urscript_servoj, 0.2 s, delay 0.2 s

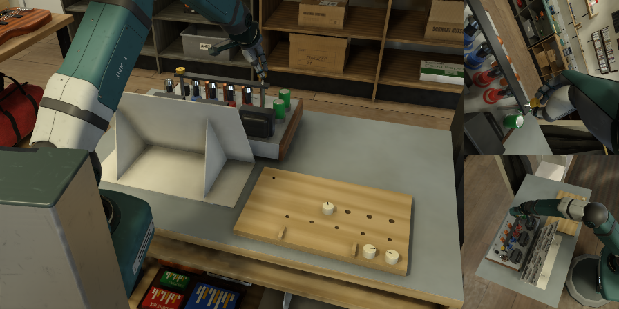R joints 20 40 85 10 -30, 712 -247 218, 8 -35 -93, 100 6 6, 17, tips 15 31 124, 24 65 125, 6 62 125. Torso joints 668. Base. Camera -436 -345 767, 80 13 -59, 14 -99 -3
servoj([0.3564, 0.7035, 1.4856, 0.1699, -0.5248])
rq_move(209)
set_thumb([0.015, 0.031, 0.124])
set_index([0.024, 0.065, 0.125])
set_middle([0.006, 0.062, 0.125])
set_torso([0.668])
set_base([0.000, 0.000, 0.0000])

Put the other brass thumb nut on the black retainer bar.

servoj([0.3593, 0.7156, 1.4813, 0.1612, -0.5264])
rq_move(249)
set_thumb([0.016, 0.041, 0.122])
set_index([0.023, 0.058, 0.123])
set_middle([0.006, 0.059, 0.124])
set_base([0.000, 0.000, -0.0002])
